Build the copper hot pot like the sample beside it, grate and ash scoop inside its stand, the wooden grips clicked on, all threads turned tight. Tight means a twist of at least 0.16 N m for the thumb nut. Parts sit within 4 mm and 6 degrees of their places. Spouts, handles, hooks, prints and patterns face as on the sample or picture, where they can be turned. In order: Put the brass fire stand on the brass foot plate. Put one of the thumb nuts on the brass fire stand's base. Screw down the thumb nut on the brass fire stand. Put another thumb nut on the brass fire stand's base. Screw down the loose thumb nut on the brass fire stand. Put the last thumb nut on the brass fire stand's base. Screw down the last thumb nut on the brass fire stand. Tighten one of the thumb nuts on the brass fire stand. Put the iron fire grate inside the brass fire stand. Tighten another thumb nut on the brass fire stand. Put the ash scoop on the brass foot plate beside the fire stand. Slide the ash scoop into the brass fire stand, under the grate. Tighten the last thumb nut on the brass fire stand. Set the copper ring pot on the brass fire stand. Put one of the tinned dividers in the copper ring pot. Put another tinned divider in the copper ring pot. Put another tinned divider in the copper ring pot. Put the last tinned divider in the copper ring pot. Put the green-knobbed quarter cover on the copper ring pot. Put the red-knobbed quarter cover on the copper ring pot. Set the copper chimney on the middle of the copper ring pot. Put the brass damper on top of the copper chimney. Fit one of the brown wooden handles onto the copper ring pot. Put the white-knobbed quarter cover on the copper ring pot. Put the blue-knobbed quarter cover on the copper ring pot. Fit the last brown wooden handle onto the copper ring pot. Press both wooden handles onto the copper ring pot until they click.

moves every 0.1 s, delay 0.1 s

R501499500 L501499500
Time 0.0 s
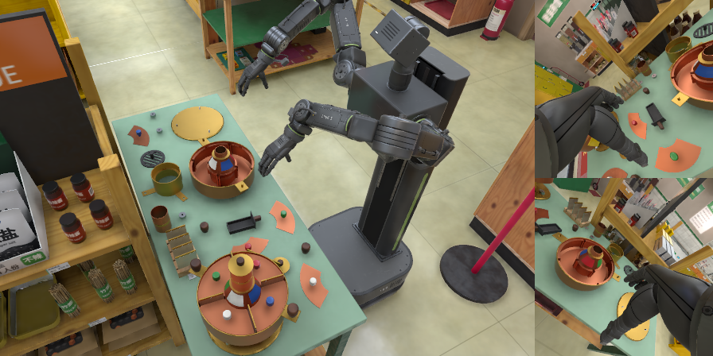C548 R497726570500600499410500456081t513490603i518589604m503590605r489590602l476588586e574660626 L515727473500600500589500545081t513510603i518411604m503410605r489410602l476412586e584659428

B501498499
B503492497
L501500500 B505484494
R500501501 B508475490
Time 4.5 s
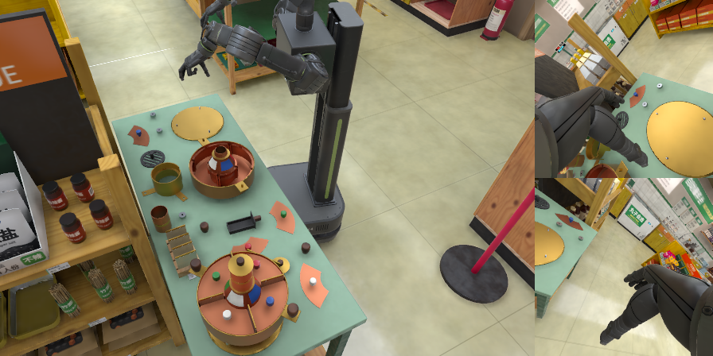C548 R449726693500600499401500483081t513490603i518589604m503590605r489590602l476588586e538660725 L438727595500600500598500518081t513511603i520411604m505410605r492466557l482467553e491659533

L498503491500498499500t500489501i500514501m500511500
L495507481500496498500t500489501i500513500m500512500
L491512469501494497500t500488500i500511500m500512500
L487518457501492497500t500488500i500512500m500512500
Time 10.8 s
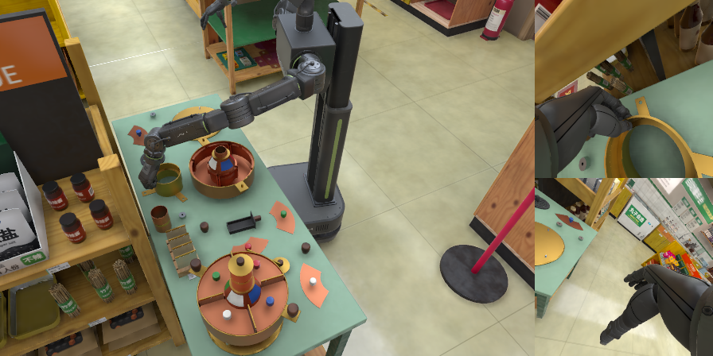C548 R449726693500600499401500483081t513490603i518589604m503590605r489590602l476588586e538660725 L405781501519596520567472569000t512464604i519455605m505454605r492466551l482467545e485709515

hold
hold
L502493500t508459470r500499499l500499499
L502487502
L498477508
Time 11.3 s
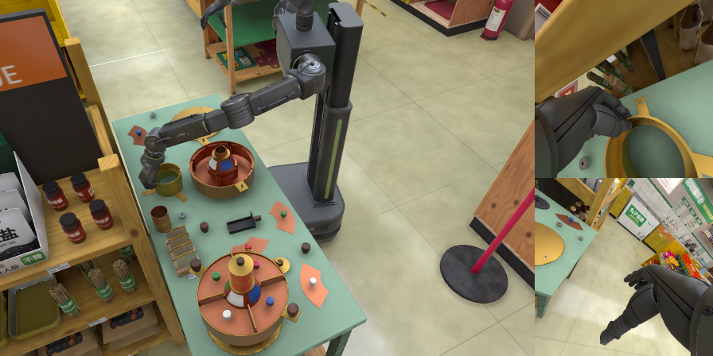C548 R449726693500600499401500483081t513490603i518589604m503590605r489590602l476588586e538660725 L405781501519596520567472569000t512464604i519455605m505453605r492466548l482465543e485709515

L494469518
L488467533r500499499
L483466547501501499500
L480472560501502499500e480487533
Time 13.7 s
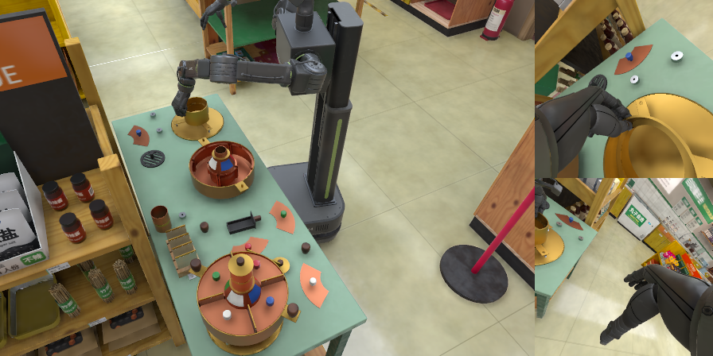C548 R448726693500600499401500483081t513490603i518589604m503590605r489590602l476588586e538660725 L422773595521596518573472562000t512464604i519455605m505454605r491464547l482465543e473690548

hold
hold
hold
L501497499501499500500
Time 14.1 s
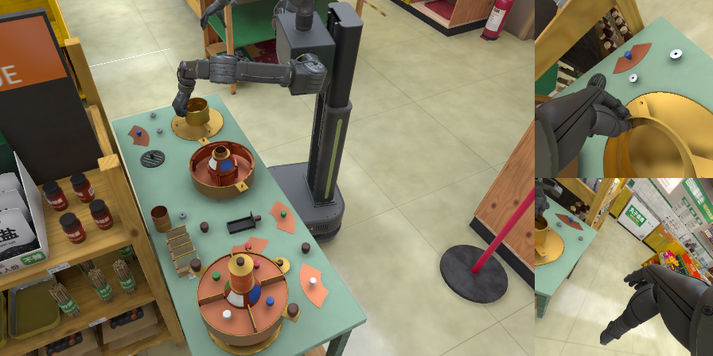C548 R448726693500600499401500483081t513490603i518589604m503590605r489590602l476588586e538660725 L422773595522596519573471562000t512464604i519455605m505454605r491464547l482465543e473691548

L501498499501498502500
L501500500501497503500e499505499
L501502500
L501503499e498512497
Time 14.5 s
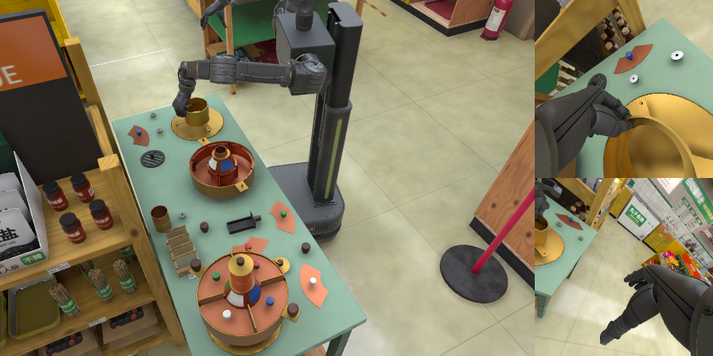C548 R448726693500600499401500483081t513490603i518589604m503590605r489590602l476588586e538660725 L421774595519596519572473564000t512464604i519455605m505454605r491464547l482465543e473691548

L501504499
L501504498
L502505499
L502504499
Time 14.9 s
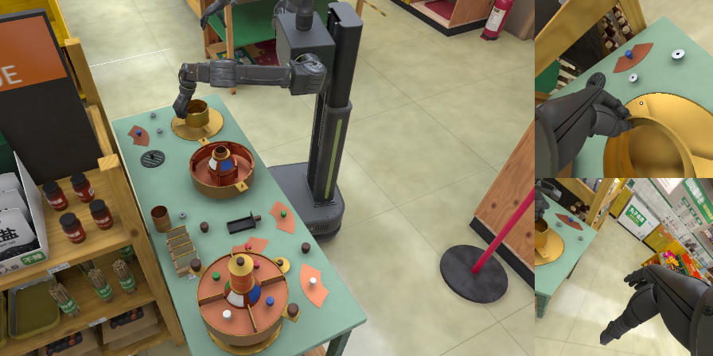C548 R448726693500600499401500483081t513490603i518589604m503590605r489590602l476588586e538660725 L421776595518596519572474564000t512464604i519455605m505454605r491464547l482465543e473694547

L502505500
L501505499
L501504499
hold
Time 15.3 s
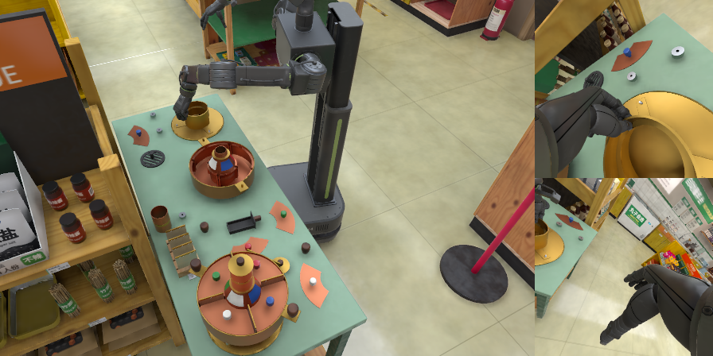C548 R448726693500600499401500483081t513490603i518589604m503590605r489590602l476588586e538660725 L421778595518596519572474564000t512464604i519455605m505454605r491464547l482465543e472696547

Li495521488
L501497499
hold
Li495520489m498523483
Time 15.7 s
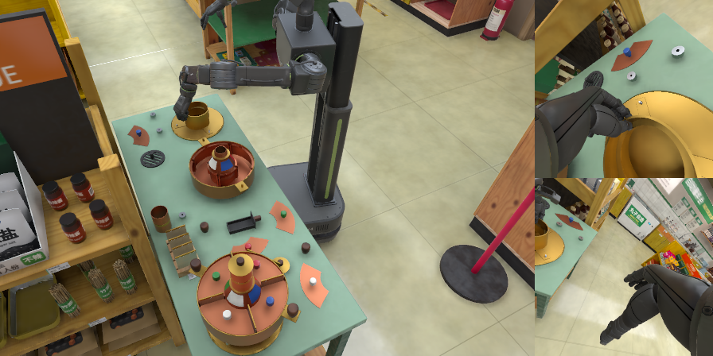C548 R449726693500600499401500483081t513490603i518589604m503590605r489590602l476588586e538660725 L421778595518597519572474564000t512464604i520455605m505454605r491464547l482465543e472696547

hold
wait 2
L502499499500500500500t505465477i496518490m498521486
Lt502484493i498508497m499509495
Lt500501500i500499500m500499500
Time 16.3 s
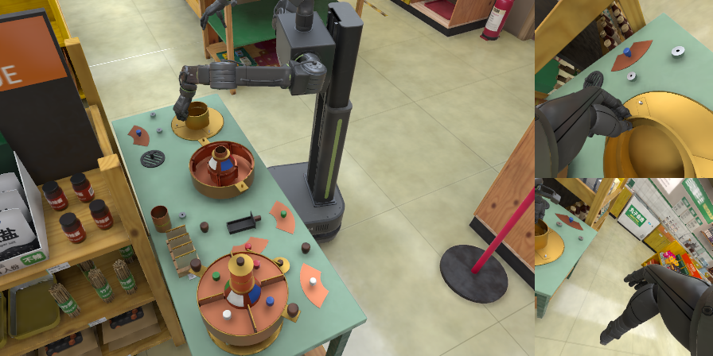C548 R448726693500600499401500483081t513490603i518589604m503590605r489590602l476588586e538660725 L421778595518597519572474564000t512464604i520455605m505454605r491464547l482465543e472696547

Lt500501500i500499500
Lt500501500i500499500m501498500
Lt500501500i500498500m500498500
Lt500504500i500496500m500495500
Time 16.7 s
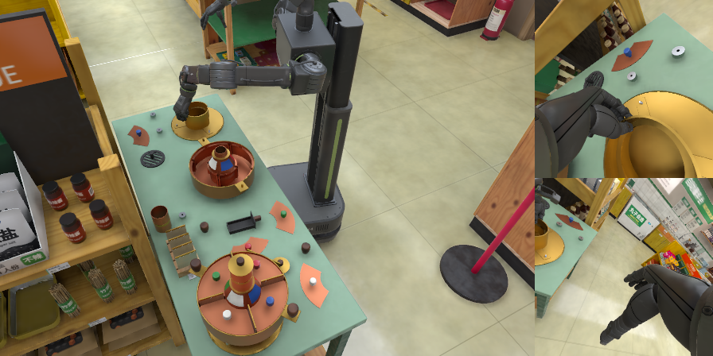C548 R449726693500600499401500483081t513490603i518589604m503590605r489590602l476588586e538660725 L422778595518597519572474564001t512466605i520453605m505452605r491464547l482465543e472696547

Lt500508500i500493500m500494500r500500503l500501501
Lt501507500i500495500m500496500r500502505l500502504
Lm500499500r500501503l500501503
Lr500502503l501501505
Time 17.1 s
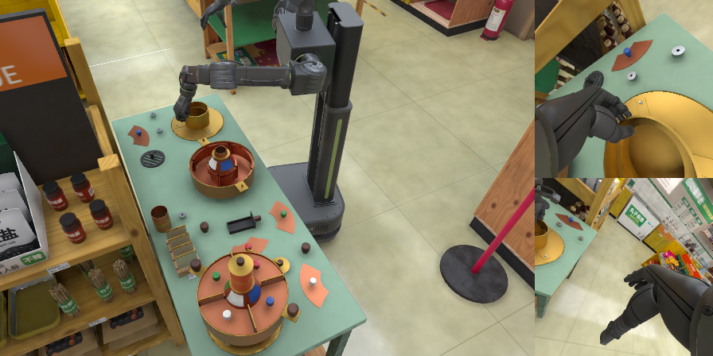C548 R449726693500600499401500483081t513490603i518589604m503590605r489590602l476588586e538660725 L422778595518597519572474564014t512473605i520447605m505446605r491465550l481466544e472696547

Lt500501500r500502503
Ll501501503
Lr500500502
Ll500500501
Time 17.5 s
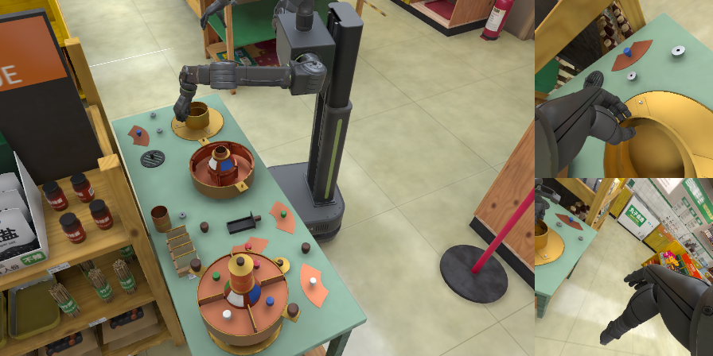C548 R449726693500600499401500483081t513490603i518589604m503590605r489590602l476588586e538660725 L422778595518596519572474564016t513475604i520446605m505447605r491467555l482467550e472696547

hold
Lr500499501
hold
hold
L500500499
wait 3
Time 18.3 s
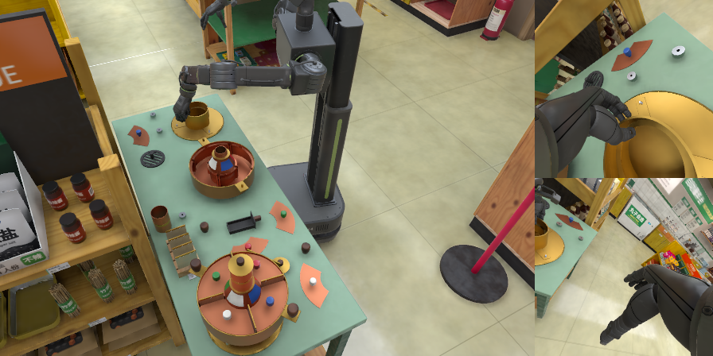C548 R449726693500600499401500483081t513490603i518589604m503590605r489590602l476588586e538660725 L421778595518596519572474564016t513475604i520446605m505447605r491466556l482467550e472696547

L501493499
L501485499
L502472497
L505462494499502501500
L511456481497506503500
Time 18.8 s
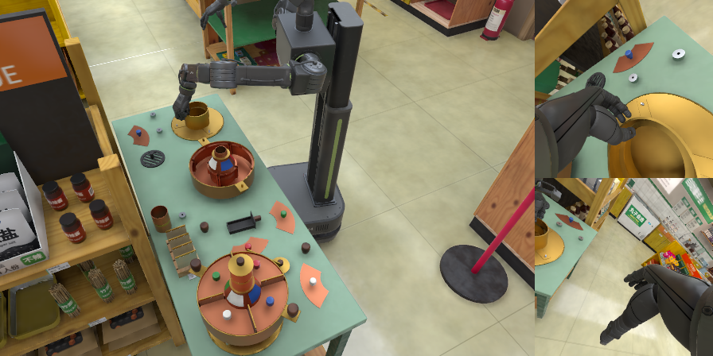C548 R449726693500600499401500483081t513490603i518589604m503590605r489590602l476588586e538660725 L421775595518597519572474564016t513475605i520446605m505447605r491466556l482467550e473694546

L518456467494510506500e517461468
L523460455493514508500e524459458
L527465449492516509500
L528470447492516509500
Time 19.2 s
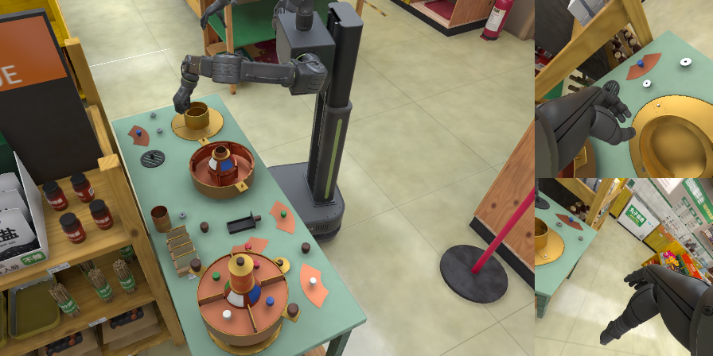C548 R449726693500600499401500483081t513490603i518589604m503590605r489590602l476588586e538660725 L425761587514598513579481559016t513475605i520446605m505447605r491466556l482467550e477683537

L528474449493516509500
L525480454494514508500
L521487461495512507500
L516495471496509505500e523494474
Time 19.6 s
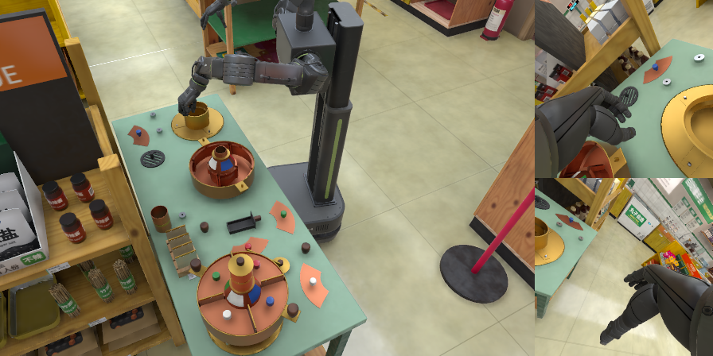C548 R449726693500600499401500483081t513490603i518589604m503590605r489590602l476588586e538660725 L433752570504600504589494545016t513475605i520446605m505447605r491466556l482467550e488674520

L511501481497506503500
L507503490
hold
hold
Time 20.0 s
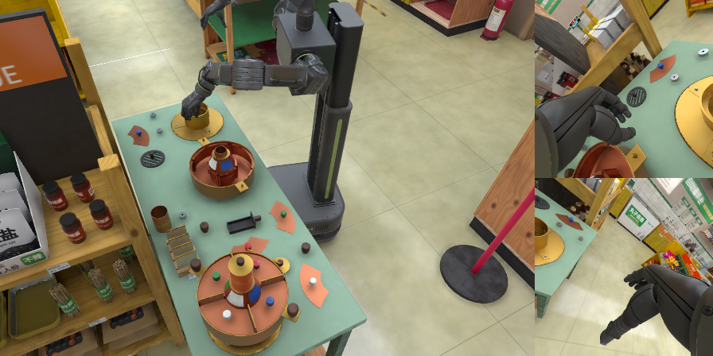C548 R449726693500600499401500483081t513490603i518589604m503590605r489590602l476588586e538660725 L437752562500600500593500537016t513475605i520446605m505447605r491466556l482467550e494673513

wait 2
R501499500
R499500501498501501500
R494503504496503501500e496512509
R488507508492505502500e493523515
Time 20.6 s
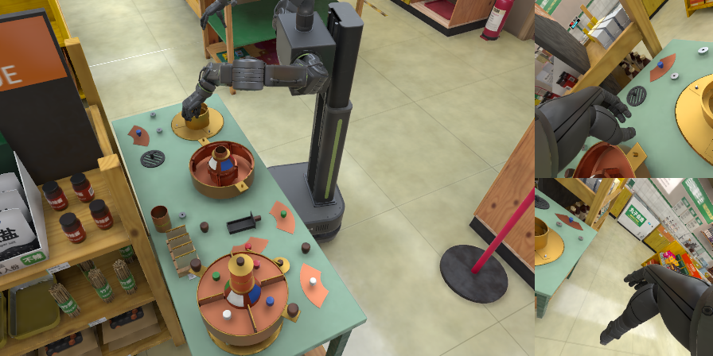C548 R448726693500600499401500483081t513490603i518589604m503590605r489590602l476588586e538660725 L437752562500600500593500537016t513475605i520446605m505447605r491466556l482467550e494673513

R481513511489507503500e489535521
R474519512486508503500e484545524
R468527509483509502500e477555526
R462537503482509501500e467565524
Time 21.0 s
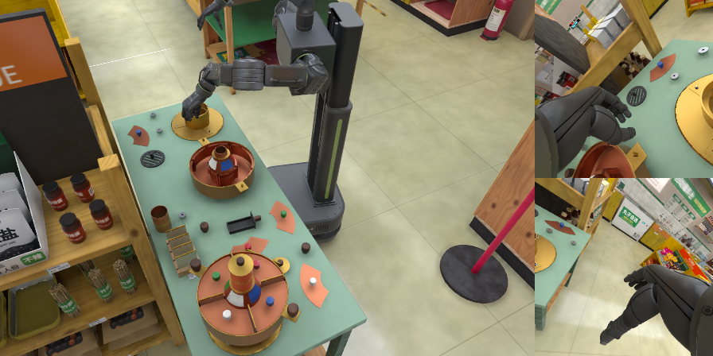C548 R443729696497599488401496490081t513490603i518589604m503590605r489590602l476588586e535670731 L437752562500600500593500537016t513475605i520446605m505447605r491466556l482467550e494673513

R456546494481509500500e458571519
R450555481482507498500e446575511
R446560464484505496500e434572500
R443562446488501495500e424568488
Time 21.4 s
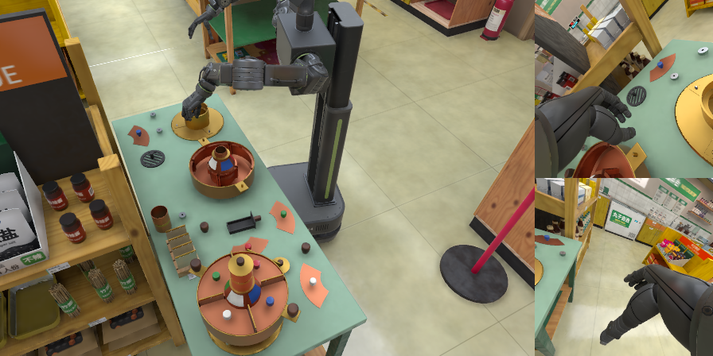C548 R429743696495595468400495501081t513490603i518589604m503590605r489590602l476588586e524691738 L437752562500600500593500537016t513475605i520446605m505447605r491466556l482467550e494673513

R443561429493498495500e416559473
R445555415498495497500e413548460
R448546404503493499500e411534447
R452534400508491502500e415519438
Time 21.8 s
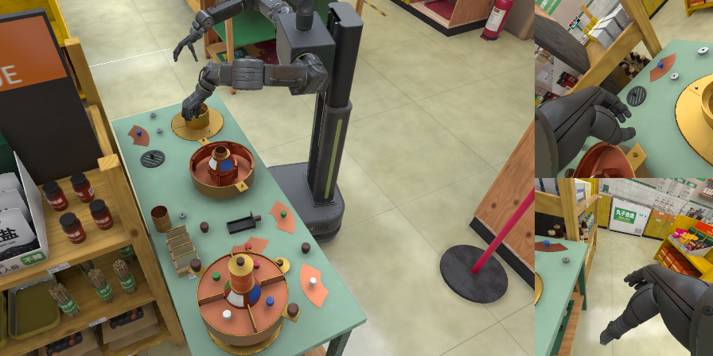C548 R411763676501590457400501500081t513490603i518589604m503590605r489590602l476588586e498712732 L437752562500600500593500537016t513475605i520446605m505447605r491466556l482467550e494673513

R456523400512490505500e421506430
R461511405515489509500e430495426 L501499499
R465501413517489512500e441485426
R469492423518490514500e452480428
